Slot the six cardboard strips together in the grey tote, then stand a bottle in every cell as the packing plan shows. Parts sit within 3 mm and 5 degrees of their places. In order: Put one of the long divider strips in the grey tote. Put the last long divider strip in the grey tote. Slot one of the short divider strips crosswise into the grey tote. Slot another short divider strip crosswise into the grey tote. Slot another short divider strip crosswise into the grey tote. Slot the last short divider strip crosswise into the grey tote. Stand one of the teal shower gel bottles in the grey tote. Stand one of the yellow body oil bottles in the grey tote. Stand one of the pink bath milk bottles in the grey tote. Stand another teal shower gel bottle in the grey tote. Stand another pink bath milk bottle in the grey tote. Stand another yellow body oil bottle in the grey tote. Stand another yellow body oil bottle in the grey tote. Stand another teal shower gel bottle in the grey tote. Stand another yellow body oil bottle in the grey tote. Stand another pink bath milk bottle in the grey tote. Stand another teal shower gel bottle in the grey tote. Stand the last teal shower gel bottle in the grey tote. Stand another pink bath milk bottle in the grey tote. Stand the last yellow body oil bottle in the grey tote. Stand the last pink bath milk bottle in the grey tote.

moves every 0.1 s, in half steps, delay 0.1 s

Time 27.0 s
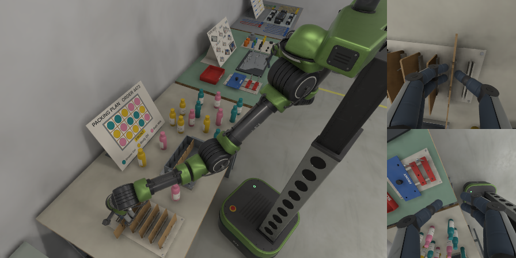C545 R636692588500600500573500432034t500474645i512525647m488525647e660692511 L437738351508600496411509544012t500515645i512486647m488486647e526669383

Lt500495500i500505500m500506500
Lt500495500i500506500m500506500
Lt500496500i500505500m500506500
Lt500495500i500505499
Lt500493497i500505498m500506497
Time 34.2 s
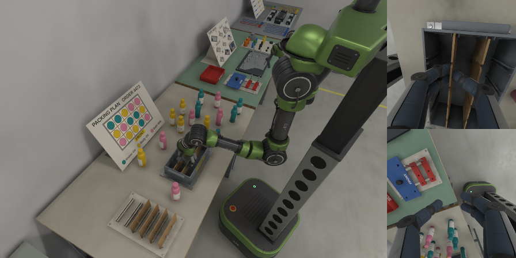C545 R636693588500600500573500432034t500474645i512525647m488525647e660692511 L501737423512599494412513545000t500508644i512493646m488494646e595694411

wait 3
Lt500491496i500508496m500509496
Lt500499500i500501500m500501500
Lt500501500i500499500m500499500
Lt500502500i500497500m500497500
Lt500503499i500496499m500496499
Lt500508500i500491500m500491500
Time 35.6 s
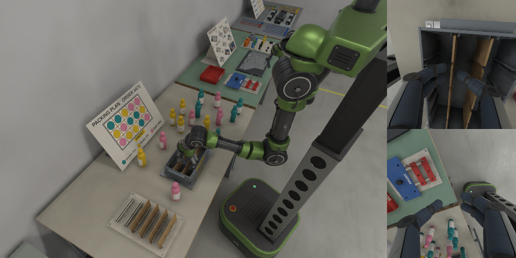C545 R636693588500600500573500432034t500474645i512525647m488525647e660692511 L501739423512599494412513545018t500518645i512483647m488483647e596694411

L500458498
L499430508
L497410522500504500500t500501500
L493416550500510500500
L486440583500516500500
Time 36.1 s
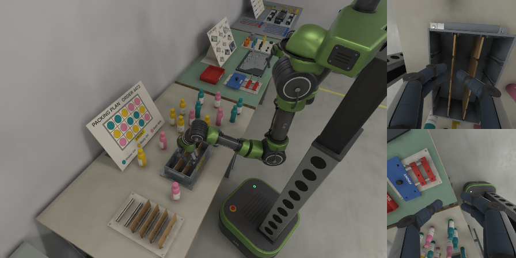C545 R636693588500600500573500432034t500474645i512525647m488525647e660692511 L501729424511599494412513546018t500518645i512483647m488483647e593694411

L483466609502520500500
L479478622502522500500
L480482624502522500500
L480482624502524500500
L481482622502524500500
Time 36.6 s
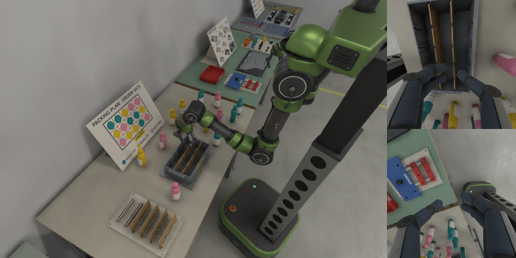C545 R636693588500600500573500432034t500474645i512525647m488525647e660692511 L497720446510599492419513558019t500519645i512483647m488483647e581695413

L481482622504524501500
L481482622504522501500
L480482624504522501500
L480482624502522500500
L480482624502524502500
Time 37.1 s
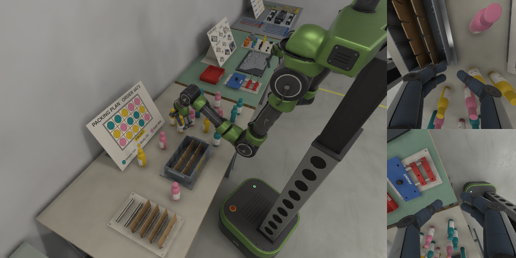C545 R636693588500600500573500432034t500474645i512525647m488525647e660692511 L493717473508599491431512571019t500519645i512483647m488483647e567693422

L481482622504524503500
L481482622504524503500
L481482622504522501500
L481482622504522501500
L482482613504520501500
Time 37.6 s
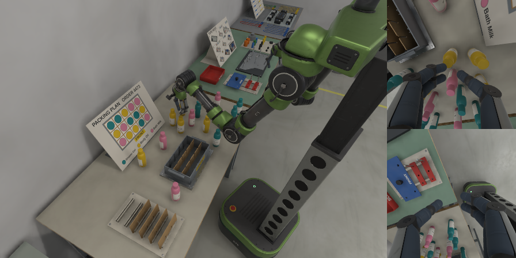C545 R636693588500600500573500432034t500474645i512525647m488525647e660692511 L488713500506599491444511582019t500519645i512483647m488483647e555687437

L485484593502518502500
L491488563502514502500
L496494532
hold
hold
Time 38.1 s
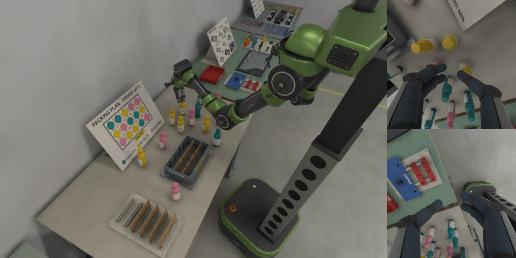C545 R636693588500600500573500432034t500474645i512525647m488525647e660692511 L485711519504600491455510589019t500519645i512483647m488483647e548680449

hold
hold
L500498498
hold
L500496498
hold
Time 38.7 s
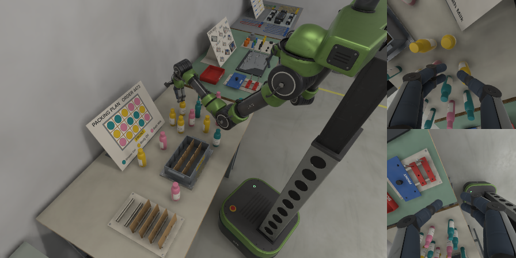C545 R636693588500600500573500432034t500474645i512525647m488525647e660692511 L485711520504600492455509589019t500519645i512483647m488483647e548680449

hold
hold
B500500501
B499504507
B497512518
B494521532
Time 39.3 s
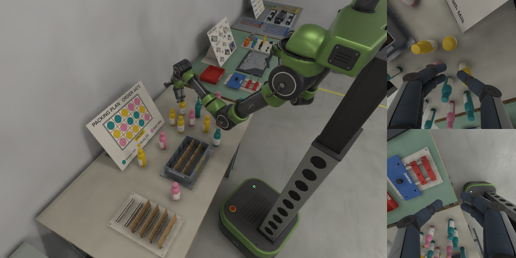C545 R634693588500600500574500433034t500474645i512525647m488525647e659692511 L484710517504600491454509588019t500519645i512483647m488483647e548680448

B491529545
B488536557
B486541566
B484545573
B483548577
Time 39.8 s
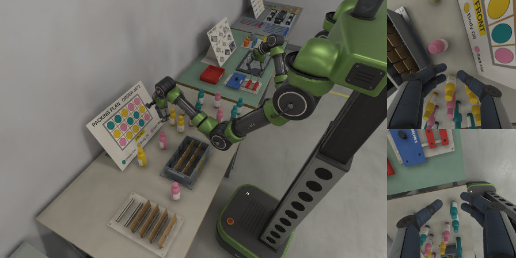C545 R597693568500600500586500448034t500474645i512525647m488525647e639692499 L463711470506600493438509578019t500519645i512483647m488483647e540680418

B483550580
B483549579
B483547576
B485543570
B487539563
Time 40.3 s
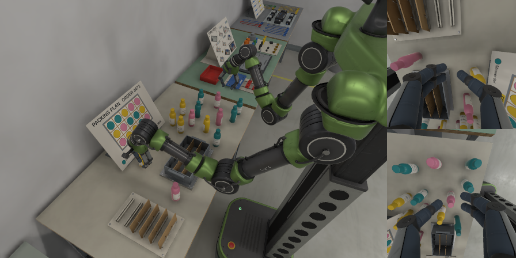C545 R553692527500600500596500474034t500474645i512525647m488525647e611692473 L450711396508600495419509558019t500519645i512483647m488483647e538680368

B490532552
B492525540
B495516527
B497508513
hold
